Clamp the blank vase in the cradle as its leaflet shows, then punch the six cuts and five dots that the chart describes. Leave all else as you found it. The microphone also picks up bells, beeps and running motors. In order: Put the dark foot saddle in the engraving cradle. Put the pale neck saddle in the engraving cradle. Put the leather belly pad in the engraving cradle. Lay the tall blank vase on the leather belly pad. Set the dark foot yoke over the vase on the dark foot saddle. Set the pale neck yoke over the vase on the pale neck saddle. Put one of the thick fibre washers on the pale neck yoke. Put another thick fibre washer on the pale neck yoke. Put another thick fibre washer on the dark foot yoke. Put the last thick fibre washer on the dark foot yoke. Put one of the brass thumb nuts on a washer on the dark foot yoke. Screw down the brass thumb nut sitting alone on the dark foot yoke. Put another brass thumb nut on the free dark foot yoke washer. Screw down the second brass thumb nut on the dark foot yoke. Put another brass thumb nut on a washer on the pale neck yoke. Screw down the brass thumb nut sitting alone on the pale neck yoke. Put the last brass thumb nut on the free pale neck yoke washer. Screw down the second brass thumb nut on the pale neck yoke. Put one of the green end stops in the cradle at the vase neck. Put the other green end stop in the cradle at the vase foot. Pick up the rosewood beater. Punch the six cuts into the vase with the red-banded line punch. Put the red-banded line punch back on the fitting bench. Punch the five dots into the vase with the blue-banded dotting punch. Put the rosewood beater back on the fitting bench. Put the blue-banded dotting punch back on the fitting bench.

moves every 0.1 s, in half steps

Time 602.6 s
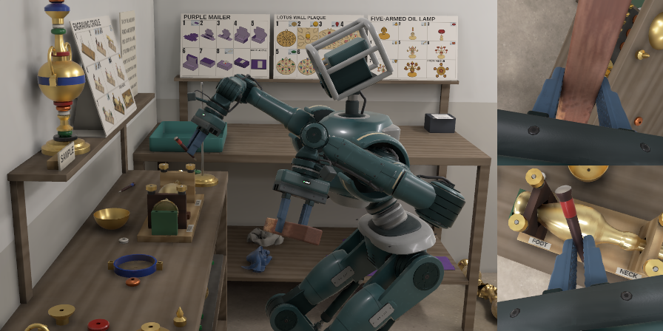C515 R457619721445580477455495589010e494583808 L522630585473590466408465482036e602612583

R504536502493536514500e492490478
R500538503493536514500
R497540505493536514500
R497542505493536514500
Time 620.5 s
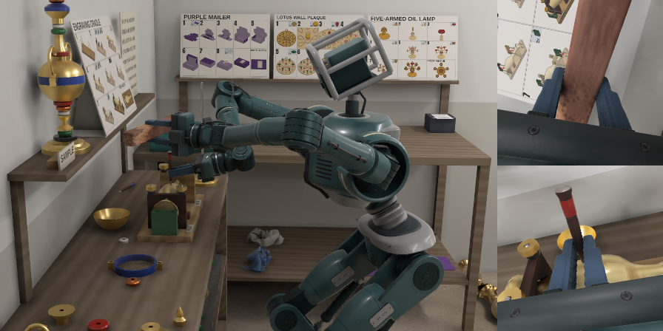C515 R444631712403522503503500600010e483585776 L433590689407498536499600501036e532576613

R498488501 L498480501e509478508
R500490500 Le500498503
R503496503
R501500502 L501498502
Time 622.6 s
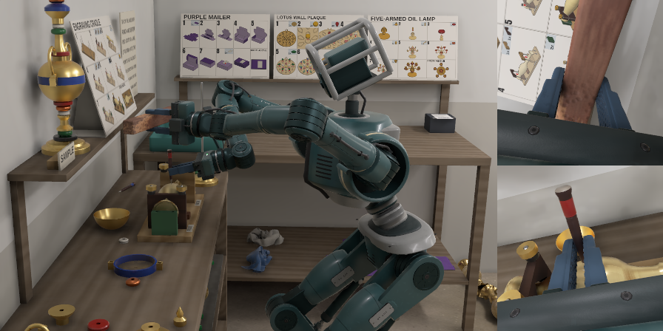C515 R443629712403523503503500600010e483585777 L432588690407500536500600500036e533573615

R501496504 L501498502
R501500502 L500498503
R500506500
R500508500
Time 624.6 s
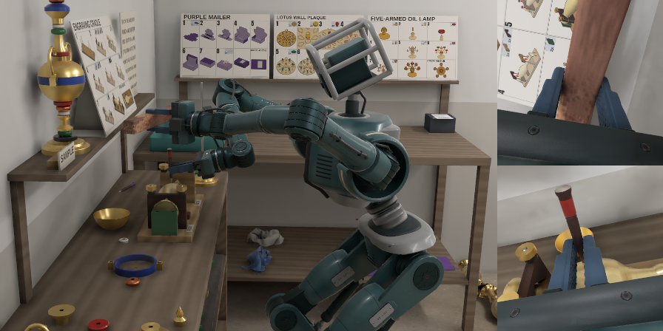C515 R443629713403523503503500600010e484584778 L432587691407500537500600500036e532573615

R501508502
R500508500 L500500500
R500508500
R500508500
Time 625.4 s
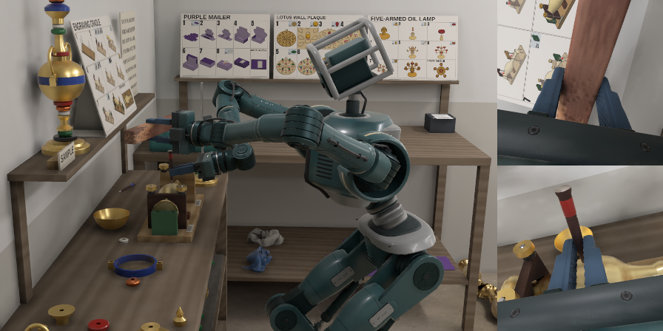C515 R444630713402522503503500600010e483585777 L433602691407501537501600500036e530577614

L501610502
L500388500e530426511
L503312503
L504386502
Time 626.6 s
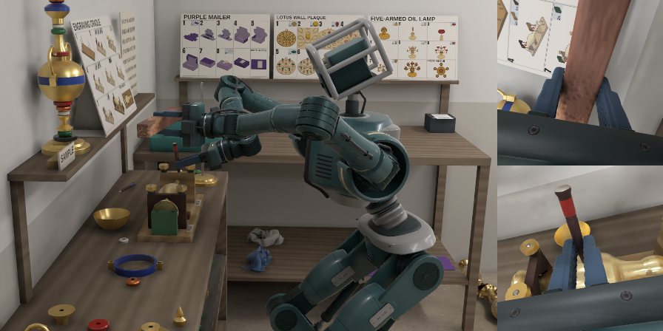C515 R450625715406533502502500600010e485581781 L440587678402500521500600500036e538571610

R528522521498500464500 L555498408500466500500e559480470
R522530523499500462500 L558498408500470500500e561490463
R521530521500500460500 L558500408502474499500e563502456
R520528520498500464500 L559500407502478499500e570512453
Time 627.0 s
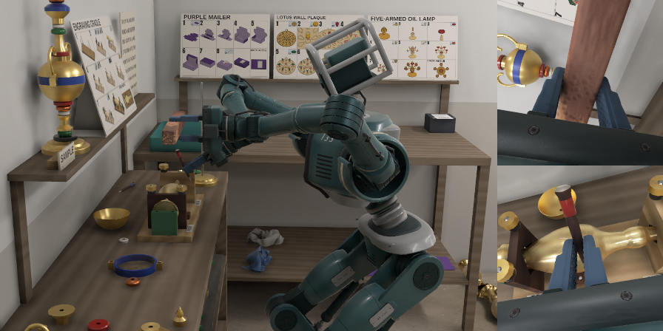C515 R454631719418557502502500600010e487581789 L452587659400501500501600501036e551569603

R517522517499500472500 L556500412501484502500e573522450
R510516512499500480500 L549500426e565544447
R507510508500500487500 L540498439500494500500e555548453
L527500458
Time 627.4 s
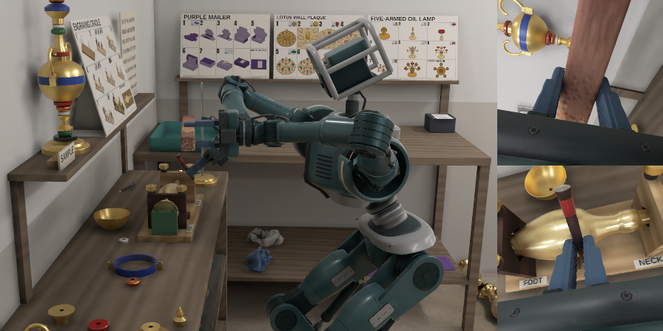C515 R456634722426568501502500600010e488583794 L462587644400501494501600501036e565576592

L518498474
L508500488
hold
hold
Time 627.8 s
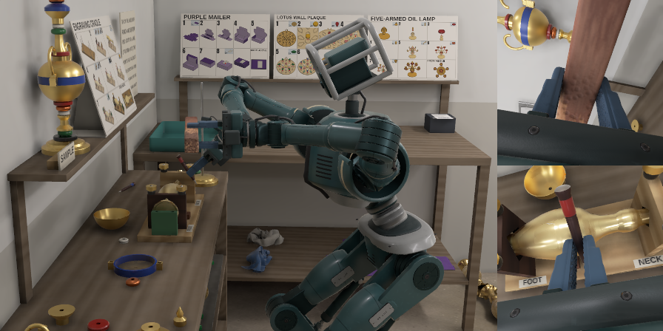C515 R456634722426568501502500600010e488583794 L464587642400501494501600501036e569579590

R497494497500500506500 L490498516501504502500
R493488492500500513500 L479498534501508502500
R488482486501500523500 L465498554498514501500
R483478483502500530500 L455498568498518501500e447476530
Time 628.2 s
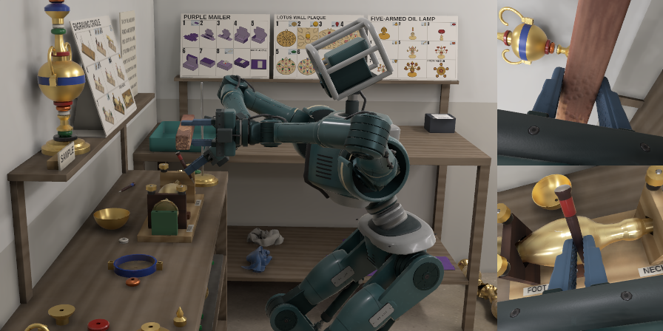C515 R455631720419559502502500600010e487582791 L458587650400500501500600500036e563577592

R480474480502500536500 L449498581500520500500
R480472480501500538500 L445498590500522500500
R480470477500500540500 L441500593500524500500
R479472479500500537500 L441500591500524500500e432494543
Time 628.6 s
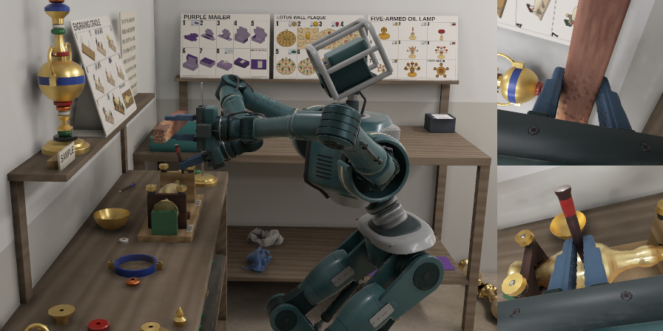C515 R450626715406535502502500600010e486581784 L446587668401501517501600500036e549574601

R469490482501500528500 L444498591500524500500e435496548
R461508489502500517500 L447498588498524501500e440502547
R468524493 L450500577500522500500e446508541
R482526497 L460498561501516502500e458508534
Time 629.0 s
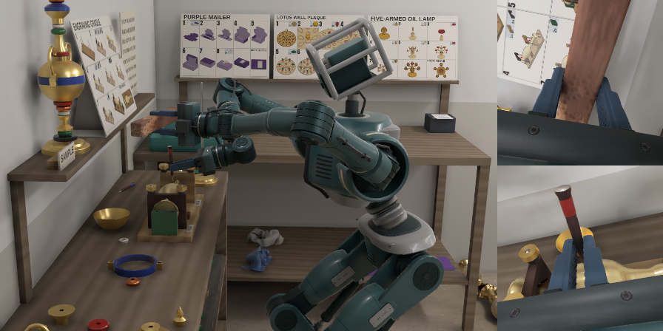C515 R444628713403525503503500600010e484583779 L435587685405501532501600500036e536574610

R494524500 L476496542501512502500e471508525
R500518500 L484498527e482506516
R500512500 L492498512500504500500
R500508500
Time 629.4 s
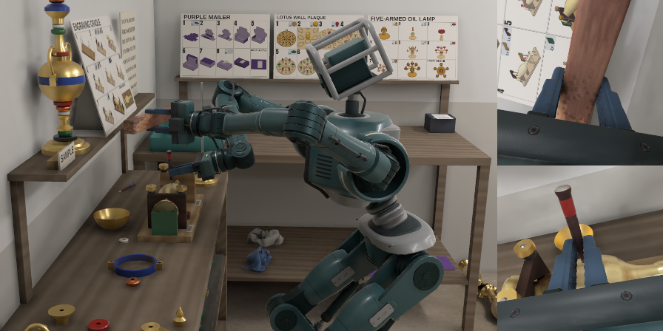C515 R443630713403524503503500600010e483585778 L432587691407500537500600500036e532575614

R500510500
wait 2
R500508500
R500506500
hold
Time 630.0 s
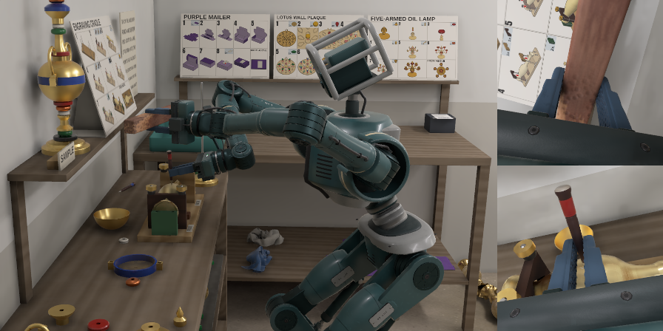C515 R443630713403524503503500600010e483585777 L432587691407500537500600500036e532575614

hold
R500496500
R500490500
R497488500e505486503
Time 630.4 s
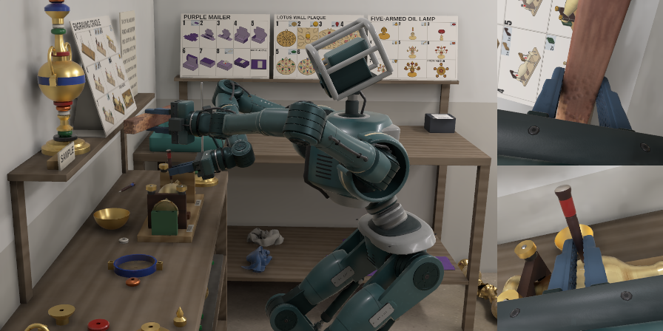C515 R443629713403525503503500600010e483584778 L432587690407500537500600500036e532575614

R497492500500500497500
R497498500
R498504501
R501508502
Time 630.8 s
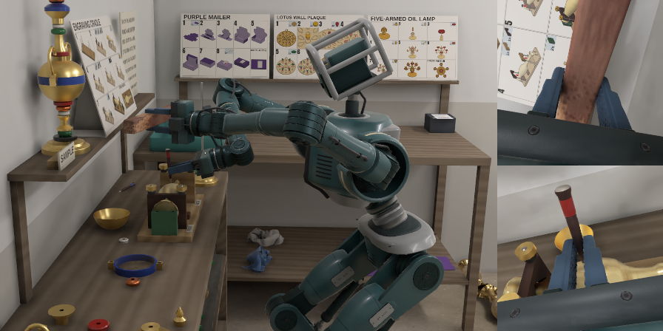C515 R443629713403526503503499600010e484583778 L432587690407500536500600500036e532575614

R501508502
R502508499
R500508500
hold
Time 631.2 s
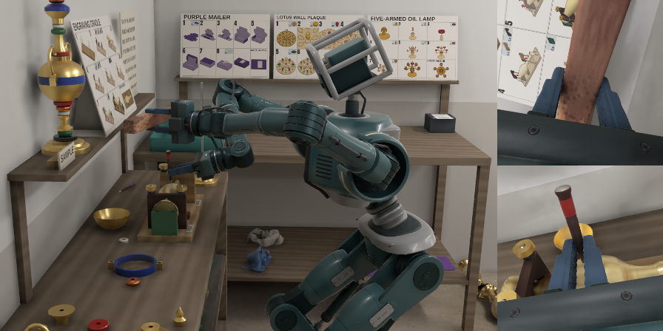C515 R443630713403525503503500600010e484584778 L432587691407500537500600500036e532575614

R500506500
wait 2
L496614498500500497500
L496714498e444644477
L494616500
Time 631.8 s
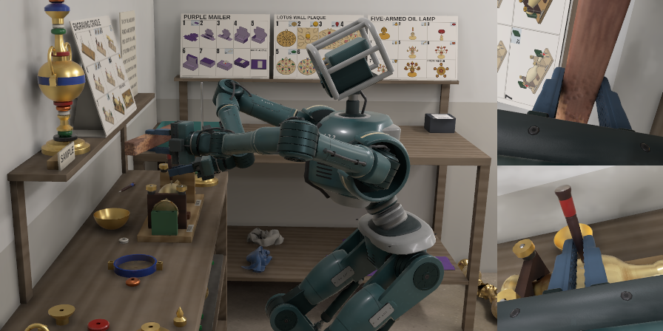C515 R443630713403525503503499600010e484584778 L431608690407502536502600500036e526589611

L496396501502500499500
L498312504e549362529
L501384502
L499476498
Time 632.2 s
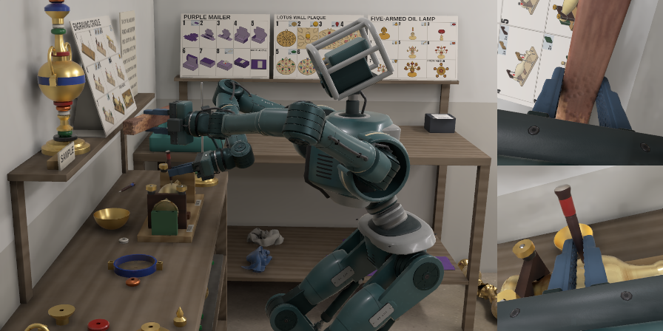C515 R443630713403525503503500600010e483584778 L431587691407502536502600500036e531575615

hold
hold
R504484499 L510500484500496500500
R511466501 L521502466500492500500
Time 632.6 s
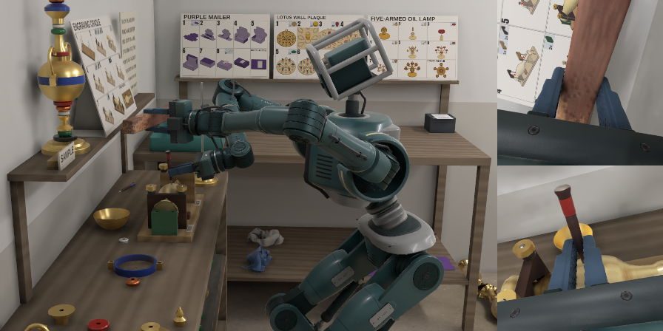C515 R443630713403526503503499600010e484584778 L431587690407502535503600500036e532574614

R531462508498500494500 L534500444501486502500
R546482513498500486500 L543498431501482502500
R543506519499500474500 L551498419500478500500e558490458
R530522522500500466500e507498536 L555498410500476500500e566490457
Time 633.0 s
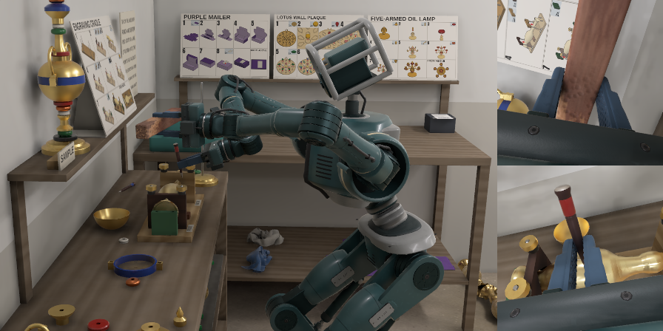C515 R451626715406535502502500600010e486581783 L440588676403502524502600500036e542573606

R521530524499500462500e508502540 L558498408500476500500e569498454
R520530523499500462500 L558500405500476500500e571506454
R520526520498500464500 L558500405500476500500e571510457
R516522515498500470500 L556500412503478500500e568516463
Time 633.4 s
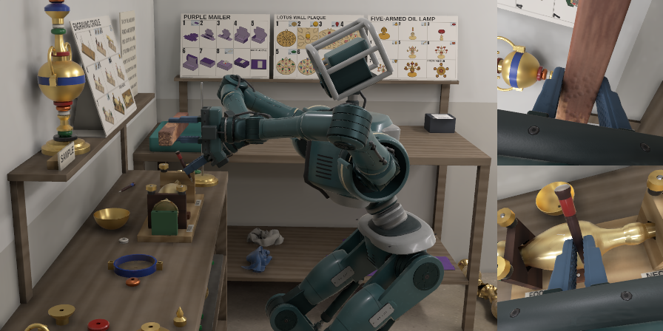C515 R455632720419559502502500600010e487582791 L452588657400502507502600500036e556574597

R512514511500500479500 L550498423501480502500
R507510508500500487500 L539500438500482500500
R504504505 L526500457500488500500
R501502502 L518500472500492500500
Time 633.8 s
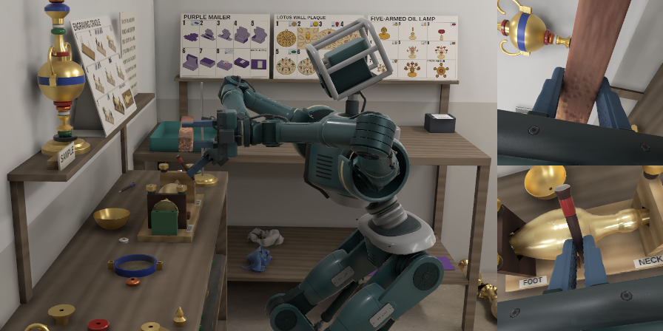C515 R457634722426567501502501600010e488583794 L461588643400502495502600501036e567578591

L508500485
hold
L500498500
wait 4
L502498499
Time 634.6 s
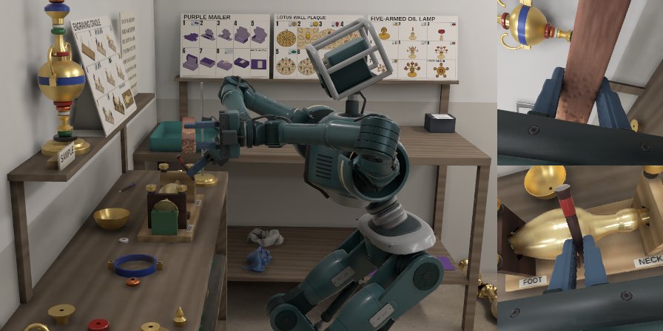C515 R457634722426567501502501600010e488583794 L462588641400502493502600501036e568578591

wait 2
L501498502
hold
R499498498501500502500 L495498510500502500500
R496494495501500507500 L484500524500506500500
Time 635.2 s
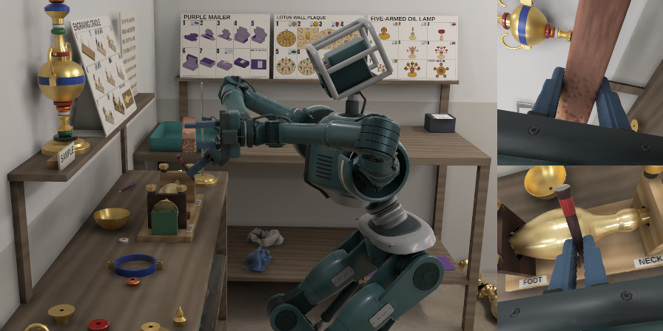C515 R457634721426567501502500600010e488583794 L462587642400502494502600501036e568578591

R489486491502500517500 L470500545500512500500
R485480486501500526500 L457500563500516500500
R483476483502502530500 L447498577502520499500
R482474482502500533500 L441500588502522499500
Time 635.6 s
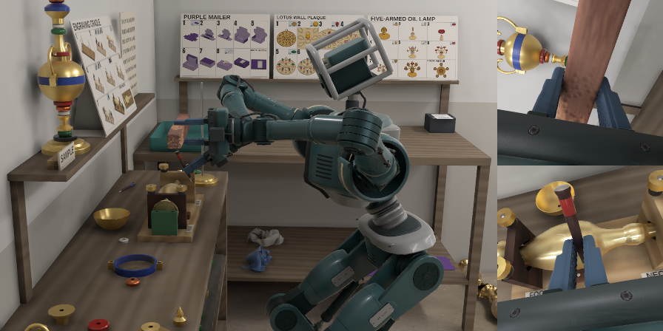C515 R454631719416555502503500600010e487582789 L453588654400503505503600501036e557575596

R480472480502500536500 L439500589500524500500
R482472479500500537500 L439500595499524498500e430488547
R476478478501500531500 L438498593502524499500e434490552
R464488483501500523500e496498471 L439498592502524499500
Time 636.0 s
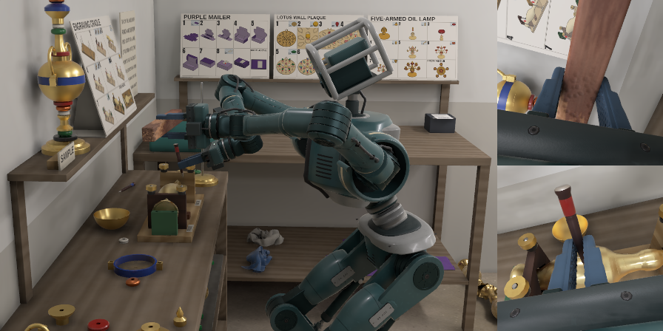C515 R450625714405533503503500600010e485581781 L440587673402504521504600501036e543573605

R458504488500500513500e496504483 L447500583500522500500
R462516493500500503500 L455498570500518500500
R476526497 L466498553500514500500
R490526501 L478498535500510500500
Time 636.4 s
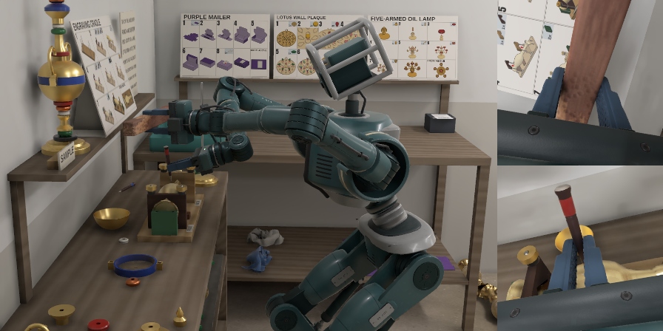C515 R442628713404528503503500600010e484583779 L430588688406505534505600500036e532574614

R500520500 L489498518
R503514500 L495498507
hold
hold
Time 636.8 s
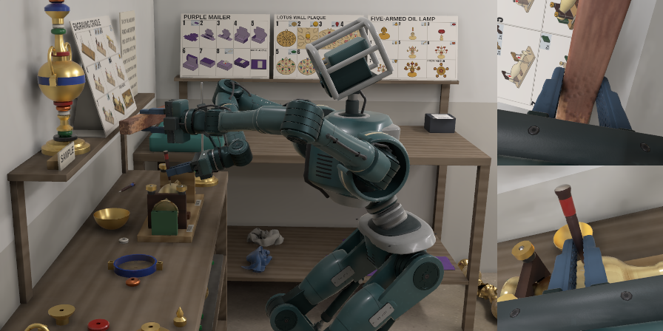C515 R442631713404528503503500600010e483584778 L429588691407504536505600500036e530574616

R500506500
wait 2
R500496500
R500490500
R500486500
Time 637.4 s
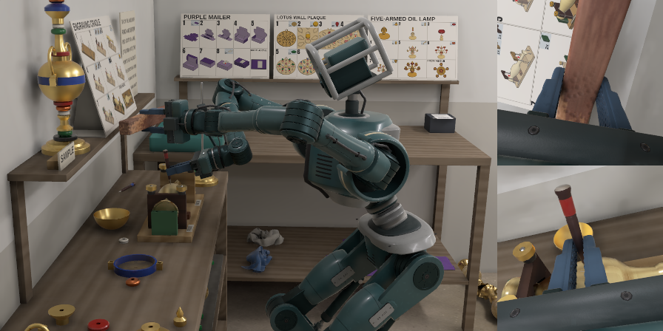C515 R442629713404528503503500600010e484584779 L429588691407505536505600500036e530574616

R503492500
R503498500500500503500
R503504500
R502508499
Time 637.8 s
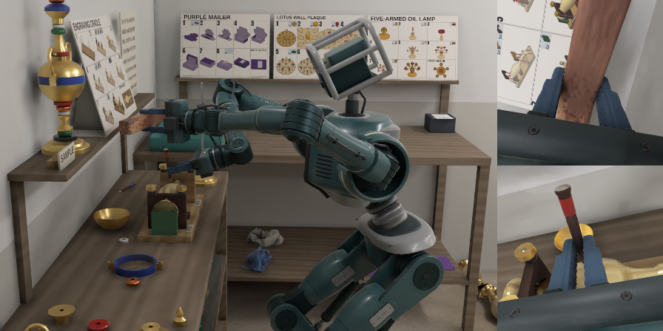C515 R442629713404527503503500600010e484584779 L429588691407505536505600500036e530574616

R500508500
R500508500
R501508502
hold
